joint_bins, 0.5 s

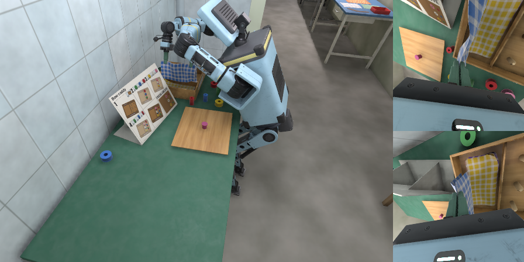R joints 134 12 -95 64 120 -79 43, 591 10 221, -6 38 -92, 12 -91 -39, 2. L joints 145 -2 -100 86 117 -104 92, 420 -14 221, -5 37 -93, 14 -92 -37, 2. Torso joints 373. Base. Camera -62 1256 912, 23 -69 -68, -94 -35 3

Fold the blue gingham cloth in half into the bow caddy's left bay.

121 120 128 108 125 128 119 0 121 128 123 121 119 131 119 0 128 128 128 128
